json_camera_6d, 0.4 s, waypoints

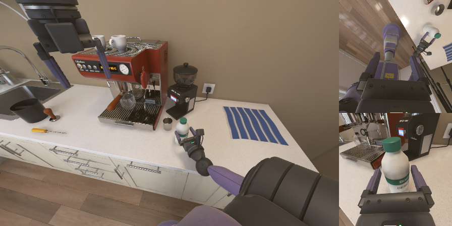R 71 89 546, -33 -61 73, 95 -21 24, 68. L -173 -77 237, 0 75 66, 83 -37 42, 68. Camera 544, 0 -75 -67
{"right": {"position": [0.071, 0.089, 0.546], "rotation": [-0.008, -0.767, -0.642, 0.946, -0.215, 0.244], "gripper": 0.068}, "left": {"position": [-0.173, -0.077, 0.237], "rotation": [-0.558, -0.551, 0.620, 0.830, -0.370, 0.418], "gripper": 0.068}}

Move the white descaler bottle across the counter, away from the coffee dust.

{"right": {"position": [0.062, 0.077, 0.570], "rotation": [-0.009, -0.769, -0.639, 0.945, -0.215, 0.245], "gripper": 0.068}, "left": {"position": [-0.172, -0.076, 0.236], "rotation": [-0.558, -0.552, 0.620, 0.830, -0.371, 0.417], "gripper": 0.068}}
